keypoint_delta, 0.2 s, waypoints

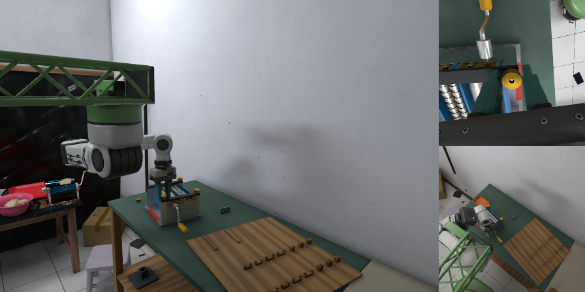R -213 435 1016, 0 100 0, -78 0 -63, 31. Base. Camera 569, 1 21 98, 100 -4 0

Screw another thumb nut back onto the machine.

R500499500476501480524501519 B500500500
